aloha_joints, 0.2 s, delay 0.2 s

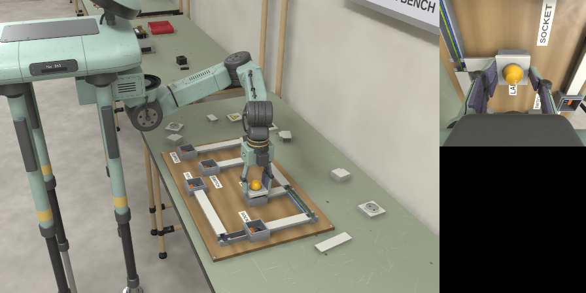R joints -5 108 83 111 -109 -90 -19, 496 -359 68, 0 0 -100, -100 -4 0, 57. Torso joints 612. Base. Camera 50 -1383 876, 26 81 -52, 95 -31 0
[-0.085, 1.880, 1.452, 1.938, -1.899, -1.571, -0.340, 0.48, 0.612, 0.000, 0.000, 0.000]

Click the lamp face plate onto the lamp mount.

[-0.088, 1.873, 1.458, 1.943, -1.891, -1.563, -0.341, 0.40, 0.612, 0.000, 0.000, 0.000]
